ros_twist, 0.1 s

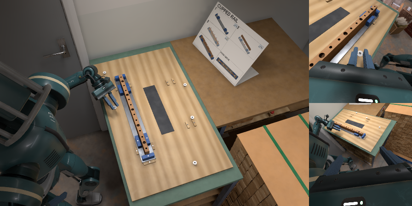R 274 -240 379, 35 71 -61, 89 -45 0, 110. L 283 331 92, 56 -53 -63, -69 -73 0, 17. Base. Camera 510 -458 1248, -2 58 -82, 100 3 0

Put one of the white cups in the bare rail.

right_twist: {linear: {x: 0.000, y: 0.000, z: 0.000}, angular: {x: 0.00, y: 0.00, z: 0.00}}
right_gripper: {position: 0.110}
left_twist: {linear: {x: 0.194, y: -0.014, z: 0.045}, angular: {x: 0.00, y: 0.01, z: 0.13}}
left_gripper: {position: 0.010}
cmd_vel: {linear: {x: 0.000, y: 0.000}, angular: {z: 0.00}}
